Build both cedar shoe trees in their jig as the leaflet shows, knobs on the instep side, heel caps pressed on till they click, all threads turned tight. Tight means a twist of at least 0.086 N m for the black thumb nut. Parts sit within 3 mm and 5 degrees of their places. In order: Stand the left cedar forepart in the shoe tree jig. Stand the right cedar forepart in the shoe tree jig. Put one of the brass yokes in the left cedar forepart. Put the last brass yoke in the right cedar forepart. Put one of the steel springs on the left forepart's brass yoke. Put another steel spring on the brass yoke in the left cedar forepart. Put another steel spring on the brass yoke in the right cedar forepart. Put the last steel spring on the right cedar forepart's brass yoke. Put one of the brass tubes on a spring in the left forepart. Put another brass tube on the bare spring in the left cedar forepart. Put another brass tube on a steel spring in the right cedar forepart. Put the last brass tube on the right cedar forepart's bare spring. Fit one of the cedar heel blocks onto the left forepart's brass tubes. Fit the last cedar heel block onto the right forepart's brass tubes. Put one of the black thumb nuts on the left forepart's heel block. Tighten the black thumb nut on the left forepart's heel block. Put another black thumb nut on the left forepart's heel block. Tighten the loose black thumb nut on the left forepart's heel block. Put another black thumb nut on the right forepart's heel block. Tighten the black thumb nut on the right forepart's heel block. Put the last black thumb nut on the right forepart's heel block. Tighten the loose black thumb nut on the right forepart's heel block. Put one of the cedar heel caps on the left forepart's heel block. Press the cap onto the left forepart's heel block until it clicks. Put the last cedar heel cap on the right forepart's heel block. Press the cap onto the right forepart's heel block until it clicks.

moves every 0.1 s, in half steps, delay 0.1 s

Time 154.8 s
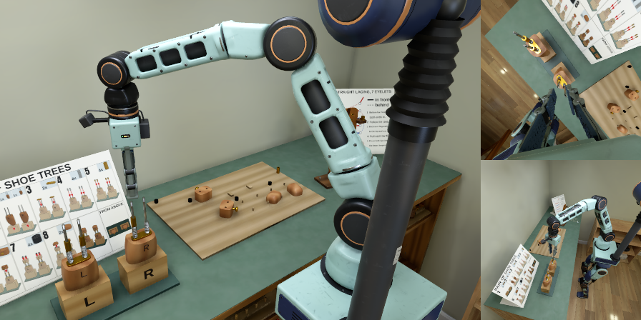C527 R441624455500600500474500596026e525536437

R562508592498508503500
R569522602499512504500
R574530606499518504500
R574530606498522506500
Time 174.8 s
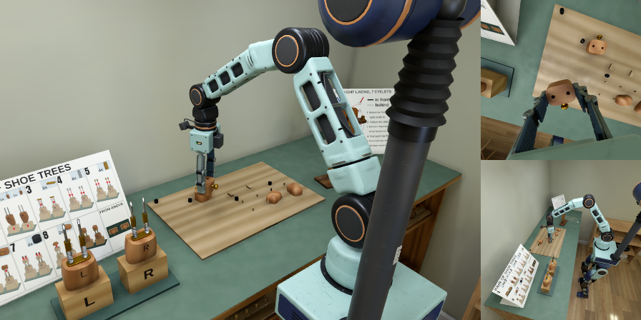C527 R474654511500600500535500594058e531544458

R433422422500522500500
R432426421499522502500
R433428419497522500500
R431432418498520499500
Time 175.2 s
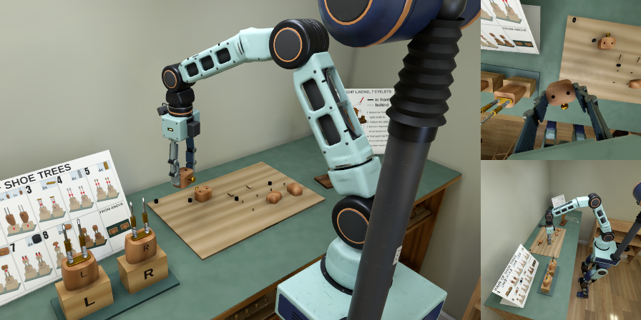C527 R459637493500600500551500586058e528539447

R430436417498520499500
R428440415500522500500
R425442413500522500500
R424448410500520500500
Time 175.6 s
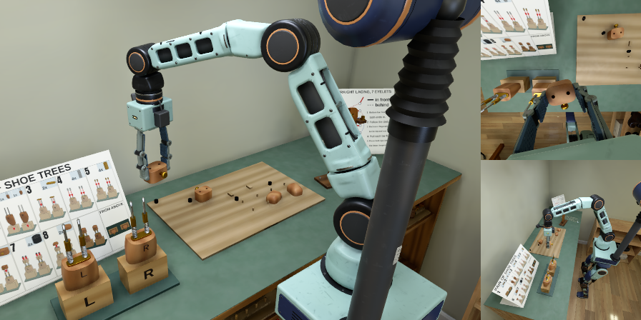C527 R443624475501600501564499577058e522539439

R421454408499520502500
R421466408499520502500
R421474405497518500500
R419488404498514499500
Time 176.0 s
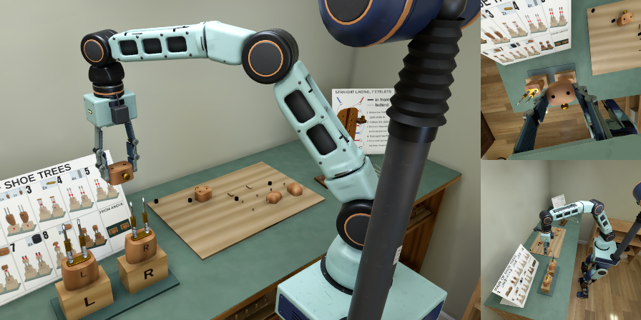C527 R426615454500600500575500566058e511545433

R419502407500510500500
R430514417499506502500
R445520436499504502500
R465516460
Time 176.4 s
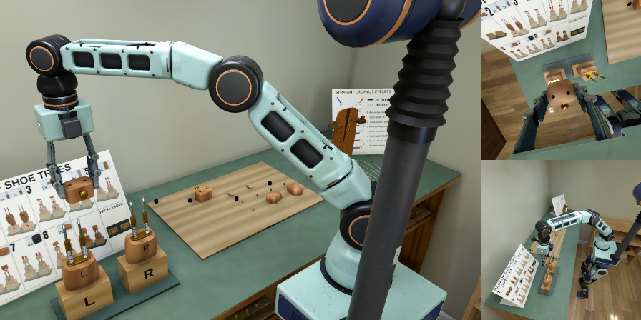C527 R411617436501600500579499562058e498556426

R479512477
R490506490
hold
hold
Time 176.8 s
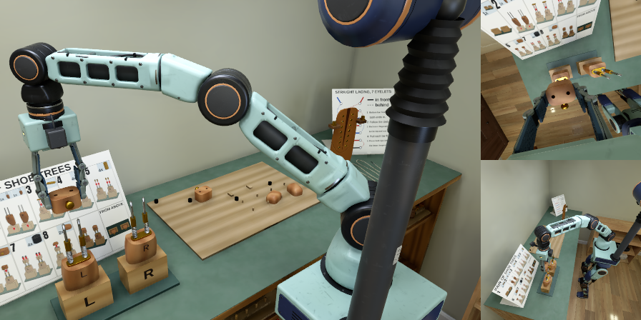C527 R408619433500600500579500562058e495559425

hold
R500500500
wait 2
R501502498502500501500
R502506497
R504508495503500502500
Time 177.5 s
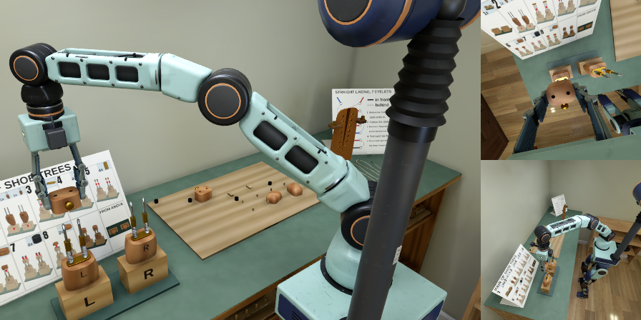C527 R408619432500600500579500562058e496558424

R506508495
R506508495503500502500
R505508496
R504508495502500501500
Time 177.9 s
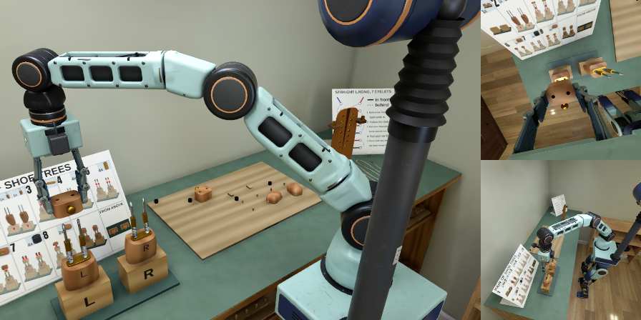C527 R409621431499600502579500562058e498555423

R504508495502500504500
R504508495
R505506494502500501500
R504510495503500500500
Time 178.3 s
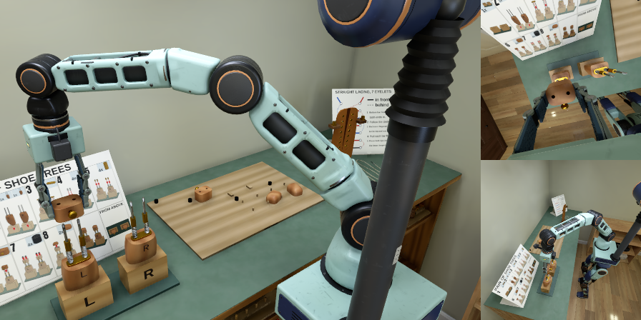C527 R410623430497600504579500562058e500552422

R504510495503502502500
R505510496
R504508498502500501500
R500512500
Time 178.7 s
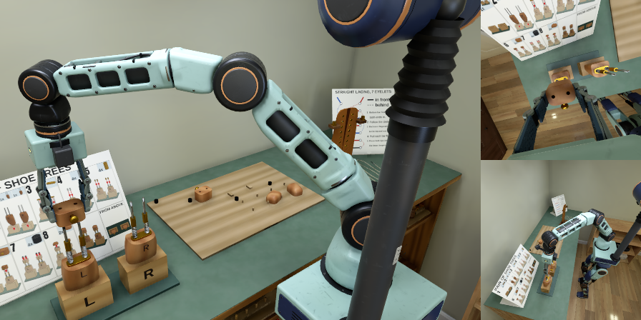C527 R411625429496600505579500561058e502550421

R498512499
R501512498
R501510498
R501510498
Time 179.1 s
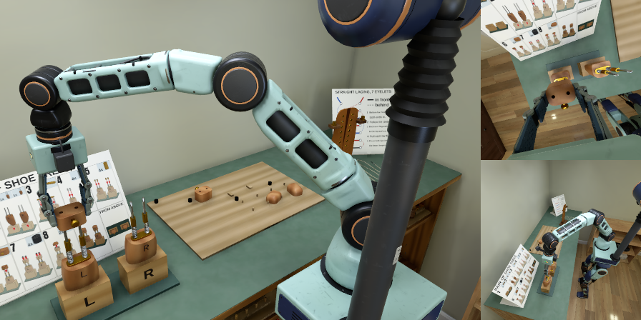C527 R411628429496600506579500561058e502551421

R500512500
R500512500
R500510500
R500500500
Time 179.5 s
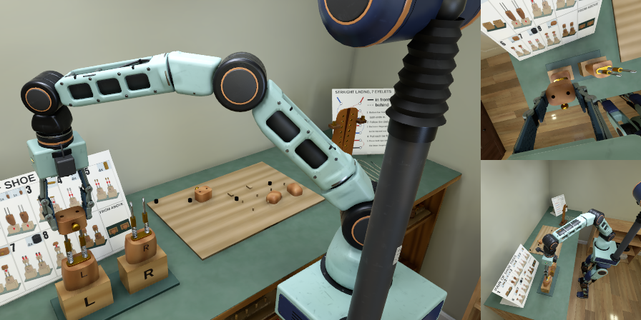C527 R411630429495600506579500561058e502551421

hold
hold
hold
hold
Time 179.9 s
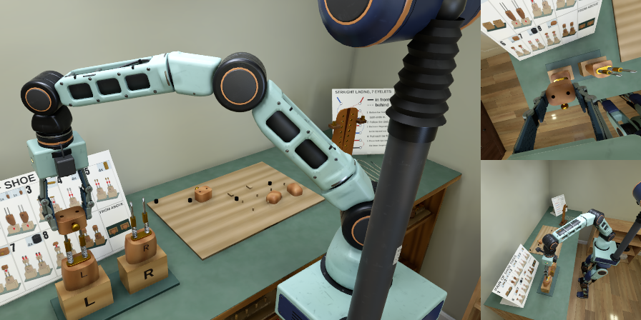C527 R411630429496600506579500561058e501551421

hold
R502500504488500499500
R501500506477500498500
R498500506481500491500
R496502502495498484500
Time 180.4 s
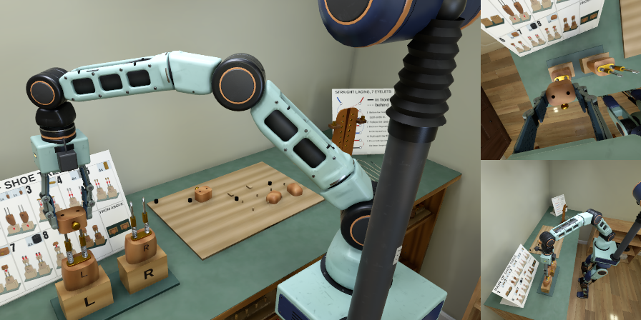C527 R411630430499600495579504561058e499554426

R494502495509498484500
R496502495516500492500
R504502495518500503500
R505504496513500512500
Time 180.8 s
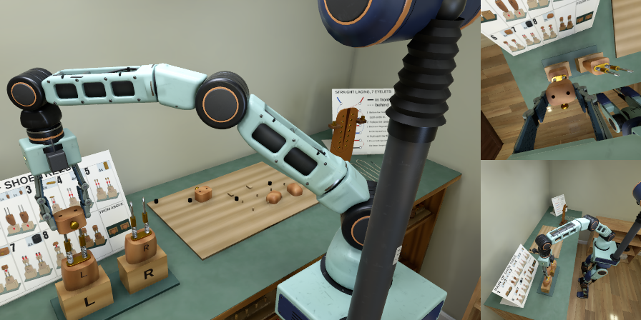C527 R410630429504600503579495561058e495558422

R507504500503500517500
R505504504492500514500
R502502504490500500500
R496502502493500490500
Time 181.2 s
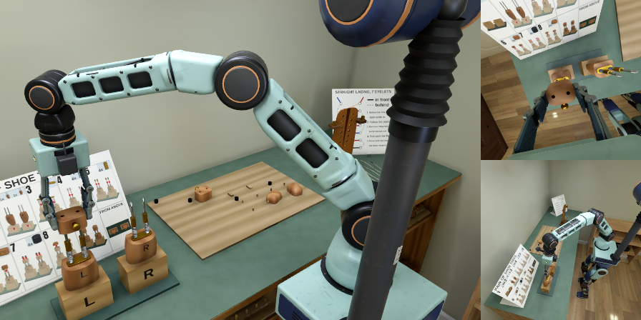C527 R411630429495600502579503561058e502550422

R496502499497500490500
hold
hold
R502498501
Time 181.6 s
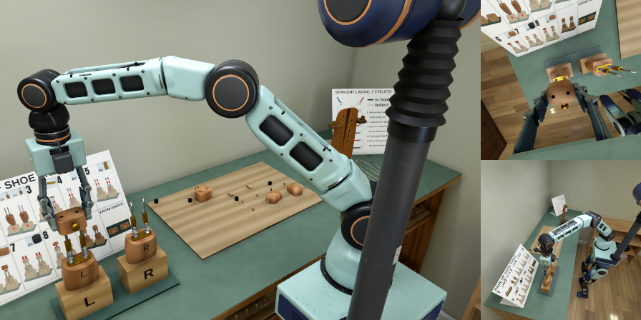C527 R411630429500600500579500561058e498555424

hold
R500504500
R500508500
hold
R500502500
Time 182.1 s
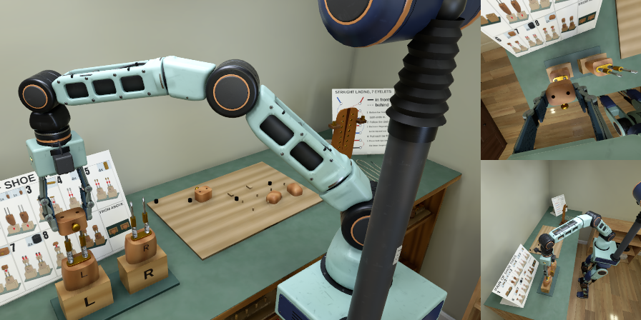C527 R411631429500600500579500561058e498555424

hold
hold
R499506502
R499514502
R499524502
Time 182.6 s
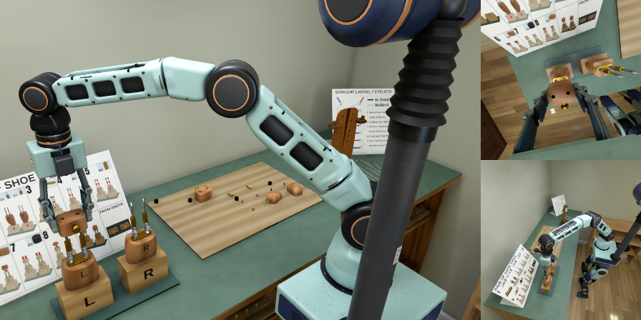C527 R411633429500600500579500561058e498555424

R499528502
R500526500
R500518500500500500513
R500508500
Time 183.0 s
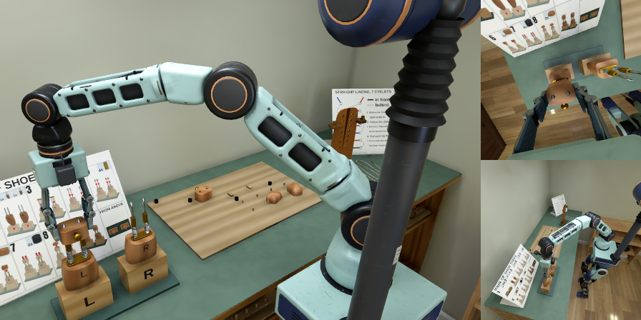C527 R410638430500600500579500561058e497556424

hold
R500500500
hold
hold
R500488500
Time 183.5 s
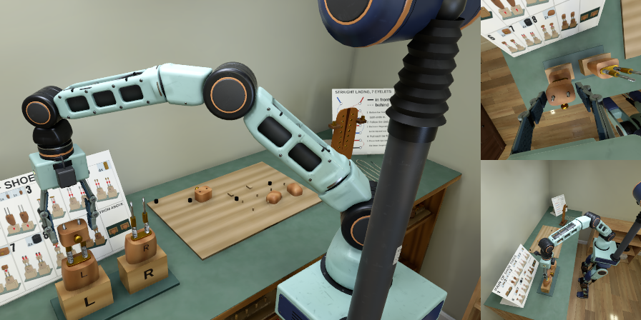C527 R410639430500600500579500561071e497556424

R500472500
R500450500
R502434504500500500503
R511436523
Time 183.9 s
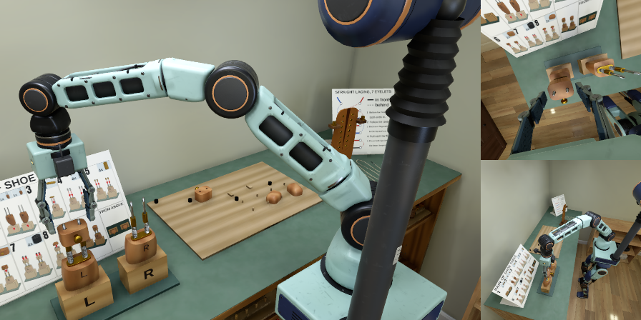C527 R411628430500600500579500561073e498554424

R523452546
R536470576
R547488599500498500500
R553506610
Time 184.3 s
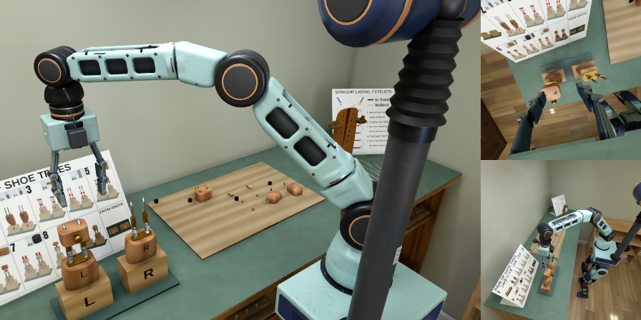C527 R418621445500600500579500562074e505549430

R555518612500496500500
R553528610
R552532609500496500500
R552538609501496498500
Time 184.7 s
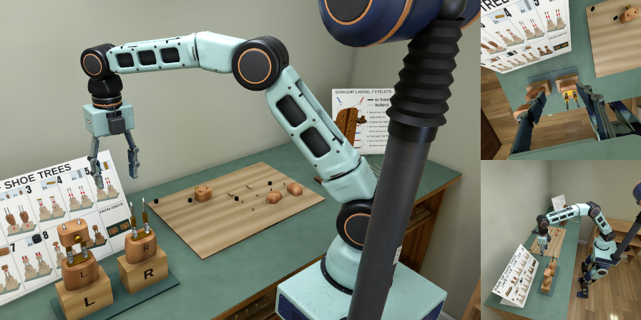C527 R430627470499600500577501564074e512546439

R551542606501496498500
R551548604500496500500
R551550604502496501500
R551554604502496501500
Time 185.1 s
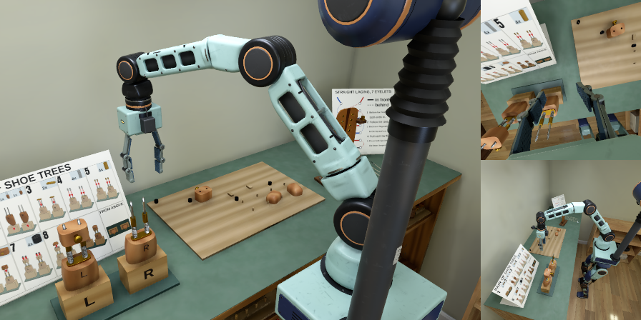C527 R440636490500600499575500566074e514548447

R549556603500496500500
R548556604500496500500
R547558601503496500500
R549560600503496500500
